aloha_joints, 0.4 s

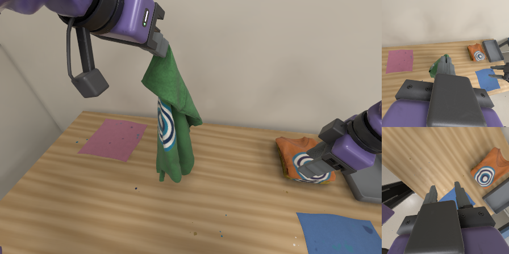R joints 90 71 123 128 -33 -122 44, 401 -221 345, 23 20 -95, 84 -54 9, 45. L joints 128 48 109 114 -53 -109 88, 444 111 563, 75 -24 -62, -31 -95 0, 2. Torso joints 741. Base. Head 8 44. Camera 132 11 681, 71 10 -69, 14 -99 0
[2.232, 0.835, 1.911, 1.985, -0.919, -1.908, 1.541, 0.02, 1.569, 1.243, 2.139, 2.234, -0.575, -2.122, 0.765, 0.48, 0.741, 0.000, 0.000, 0.000, 0.138, 0.767]

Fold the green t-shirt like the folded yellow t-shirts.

[2.100, 0.906, 2.034, 1.965, -0.865, -1.772, 1.185, 0.03, 1.444, 1.300, 2.157, 2.223, -0.650, -1.857, 0.431, 0.48, 0.741, 0.000, 0.000, 0.000, 0.138, 0.767]
